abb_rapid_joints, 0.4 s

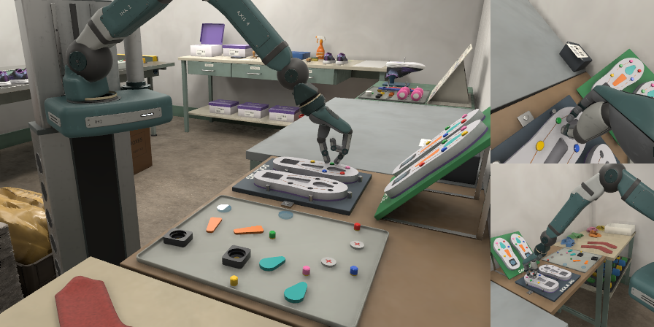R joints -40 45 93 7 0, 541 423 53, -2 -2 -100, 77 64 -3, 1, tips 15 35 124, 16 59 125, 7 44 69. Torso joints 623. Camera 1171 -352 388, -74 58 -34, 62 79 0
MoveAbsJ [-39.9,44.8,92.8,7.0,0.2], vmax, fine, tool0;
g_MoveTo 1.0;
Set_thumb [15.1,35.3,124.2];
Set_index [16.1,58.7,125.2];
Set_middle [6.7,43.8,69.2];
Set_torso [623.4];

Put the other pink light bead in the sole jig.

MoveAbsJ [-30.5,43.7,93.6,6.8,0.2], vmax, fine, tool0;
g_MoveTo 18.7;
Set_thumb [15.1,23.3,124.8];
Set_index [15.4,70.3,125.5];
Set_middle [6.1,43.8,72.0];
